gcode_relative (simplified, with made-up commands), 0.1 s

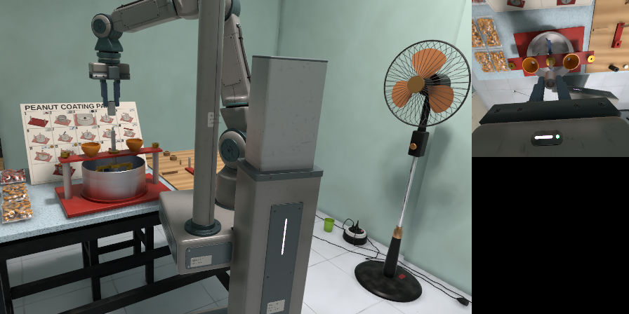R 352 340 317, 0 0 -100, 26 -97 0, 23. Base. Camera -785 361 489, 89 -36 -29, -35 -93 7

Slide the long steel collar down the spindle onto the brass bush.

G91 G1 X0.9 Y-0.5 Z-5.0 A0.0 B0.0 C0.0 S1.0
